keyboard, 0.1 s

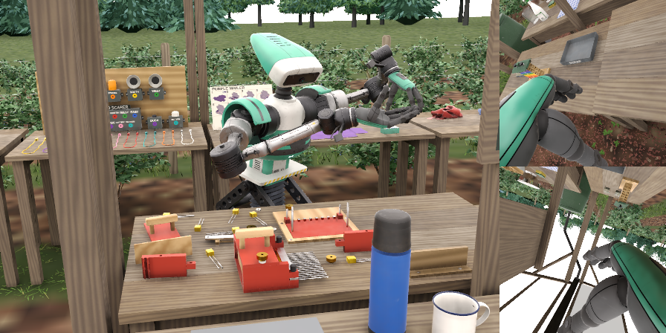R 426 250 1496, 59 -72 -37, 79 61 10, 96, tips 15 -12 123, 21 106 124, 4 106 125, -13 107 122, -28 104 102. L 552 352 1914, 0 100 0, -71 0 71, 96, tips 15 12 123, 21 -106 124, 4 -106 125, -13 -107 122, -28 -104 102. Base. Camera 1505, -1 28 96, 100 3 0

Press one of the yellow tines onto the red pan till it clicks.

R> a10 f26 s8 i9 e2 j4
